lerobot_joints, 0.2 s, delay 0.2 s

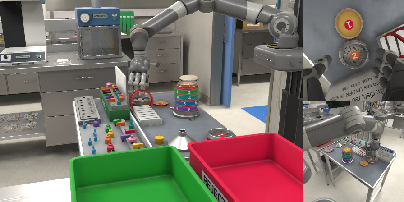R joints 38 69 49 70 -73 75 -70, 724 -133 74, -2 1 -100, 44 90 0, 120, tips 0 -72 176, 30 70 178, 0 71 178, -30 71 178. Torso joints 884. Base. Camera 962 1497 539, -17 -94 -30, -98 18 -1
{"j1.pos": 37.7, "j2.pos": 68.7, "j3.pos": 49.2, "j4.pos": 70.4, "j5.pos": -72.6, "j6.pos": 75.4, "j7.pos": -69.9, "grip.pos": 79, "thumb_x.pos": 0.0, "thumb_y.pos": -72.4, "thumb_z.pos": 175.8, "index_x.pos": 30.3, "index_y.pos": 70.0, "index_z.pos": 178.0, "middle_x.pos": 0.0, "middle_y.pos": 70.6, "middle_z.pos": 178.1, "ring_x.pos": -30.3, "ring_y.pos": 70.6, "ring_z.pos": 178.1, "t1.pos": 884.4, "forward.pos": 0.0, "left.pos": 0.0, "turn_left.pos": 0.0}

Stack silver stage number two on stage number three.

{"j1.pos": 37.4, "j2.pos": 70.1, "j3.pos": 49.7, "j4.pos": 70.4, "j5.pos": -74.4, "j6.pos": 73.8, "j7.pos": -68.4, "grip.pos": 79, "thumb_x.pos": 0.0, "thumb_y.pos": -72.6, "thumb_z.pos": 175.5, "index_x.pos": 30.3, "index_y.pos": 70.4, "index_z.pos": 177.9, "middle_x.pos": 0.0, "middle_y.pos": 70.8, "middle_z.pos": 177.7, "ring_x.pos": -30.3, "ring_y.pos": 70.7, "ring_z.pos": 177.7, "t1.pos": 885.7, "forward.pos": 0.0, "left.pos": 0.0, "turn_left.pos": 0.0}
